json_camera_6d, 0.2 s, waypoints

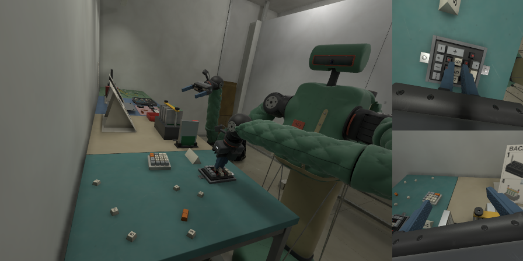R -34 -212 1035, -77 39 -50, -64 -42 65, 110. L 98 146 768, -28 78 55, 90 1 44, 15. Base. Camera 391, 15 -95 -28
{"right": {"position": [-0.034, -0.212, 1.035], "rotation": [-0.045, -0.818, -0.574, -0.636, -0.419, 0.648], "gripper": 0.110}, "left": {"position": [0.098, 0.146, 0.768], "rotation": [-0.342, -0.621, 0.705, 0.897, 0.007, 0.441], "gripper": 0.015}, "base": [0.000, 0.000, 0.000]}

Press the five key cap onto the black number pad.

{"right": {"position": [-0.034, -0.212, 1.035], "rotation": [-0.044, -0.818, -0.574, -0.636, -0.420, 0.647], "gripper": 0.110}, "left": {"position": [0.097, 0.153, 0.770], "rotation": [-0.345, -0.621, 0.704, 0.894, 0.010, 0.447], "gripper": 0.012}, "base": [0.000, 0.000, -0.001]}
